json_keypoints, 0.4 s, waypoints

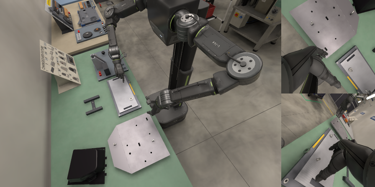R 422 -16 957, 17 0 -99, 0 100 0, 60, tips 13 -11 103, 12 86 105, 5 37 62, -8 34 55, -18 33 50. L 352 331 1021, 23 -84 -48, -17 -52 83, 81, tips 13 11 103, 17 -89 104, 3 -90 105, -11 -90 102, -24 -88 86. Base. Camera 469 699 1701, -13 -56 -82, -92 38 -11
{"right": {"points": [401.7, -16.4, 1075.5, 422.1, -56.1, 957.2, 422.3, 23.5, 957.3], "thumb": [12.5, -11.0, 103.0], "index": [12.5, 85.8, 104.8], "middle": [5.0, 36.6, 62.4], "ring": [-8.1, 34.4, 54.8], "little": [-18.3, 33.1, 49.7]}, "left": {"points": [323.7, 432.6, 1079.3, 343.2, 305.0, 1063.2, 360.0, 357.8, 979.2], "thumb": [12.7, 10.6, 103.2], "index": [17.4, -89.0, 104.3], "middle": [3.5, -89.8, 105.2], "ring": [-10.6, -89.7, 102.2], "little": [-23.7, -87.9, 85.7]}, "base": [0.0, 0.0, 0.000]}

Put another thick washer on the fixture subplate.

{"right": {"points": [400.5, -17.6, 1076.1, 417.1, -49.6, 956.8, 421.4, 17.4, 958.4], "thumb": [12.6, -0.9, 104.1], "index": [12.5, 74.8, 104.8], "middle": [5.5, 37.0, 62.0], "ring": [-8.1, 33.5, 55.7], "little": [-18.2, 33.1, 49.7]}, "left": {"points": [323.7, 432.7, 1079.3, 343.3, 305.1, 1063.1, 360.0, 357.9, 979.2], "thumb": [12.6, 10.4, 103.3], "index": [17.3, -89.1, 104.5], "middle": [3.8, -89.2, 104.9], "ring": [-10.1, -89.1, 102.6]}}
